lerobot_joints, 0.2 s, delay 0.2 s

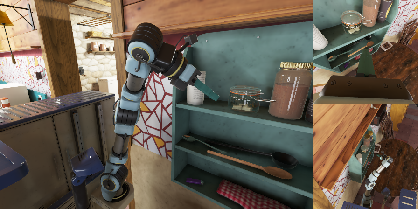R joints 72 15 -68 44 77 108 125, 160 -597 1566, 60 -55 -58, -67 -74 0, 0. Torso joints 649. Camera -304 -685 1679, 82 50 -30, 52 -86 -2
{"j1.pos": 72.3, "j2.pos": 15.2, "j3.pos": -68.3, "j4.pos": 44.0, "j5.pos": 77.2, "j6.pos": 108.5, "j7.pos": 124.9, "grip.pos": 0, "t1.pos": 649.4}

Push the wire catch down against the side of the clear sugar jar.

{"j1.pos": 69.9, "j2.pos": 14.5, "j3.pos": -69.3, "j4.pos": 46.1, "j5.pos": 75.6, "j6.pos": 107.6, "j7.pos": 123.8, "grip.pos": 0, "t1.pos": 690.1}
